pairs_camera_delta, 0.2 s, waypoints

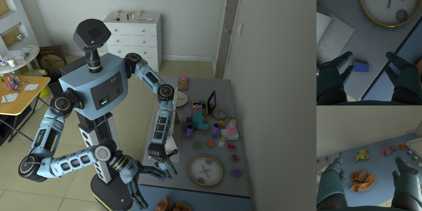R -24 305 788, 74 66 7, -47 60 -65, 112, tips 19 -66 131, 19 66 131, -19 66 131, -19 -66 131. L 61 354 1209, 31 62 72, 44 58 -69, 72, tips 19 44 131, 19 -44 131, -19 -45 131, -19 44 131. Base. Camera 1926, -3 -75 -66

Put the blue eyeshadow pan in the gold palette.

R: position x=+0 y=+0 z=+0 thumb thumb_x=+0 thumb_y=+0 thumb_z=+0 index index_x=+0 index_y=+0 index_z=+0 middle middle_x=+0 middle_y=+0 middle_z=+0 ring ring_x=+0 ring_y=+0 ring_z=+0 | L: position x=-25 y=+11 z=+25 rotation rx=+0.0 ry=-0.2 rz=+0.1 grip=+1 thumb thumb_x=+0 thumb_y=+0 thumb_z=+0 index index_x=+0 index_y=-1 index_z=+0 middle middle_x=+0 middle_y=+0 middle_z=+0 ring ring_x=+0 ring_y=+0 ring_z=+0 | base forward=+0 left=+0 turn_left=+0.0
